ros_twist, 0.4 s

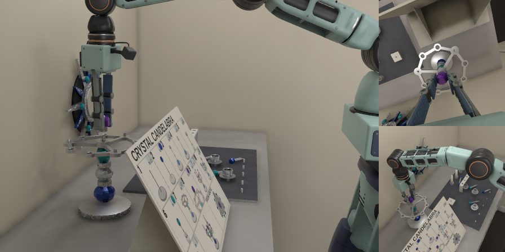R 703 113 1038, 1 0 -100, 10 100 0, 29. Base. Camera 337 1082 1268, 15 -96 -23, -99 -16 2

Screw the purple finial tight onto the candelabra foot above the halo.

twist: {linear: {x: 0.002, y: 0.000, z: -0.022}, angular: {x: -0.01, y: 0.01, z: 0.00}}
gripper: {position: 0.021}
cmd_vel: {linear: {x: 0.000, y: 0.000}, angular: {z: 0.000}}
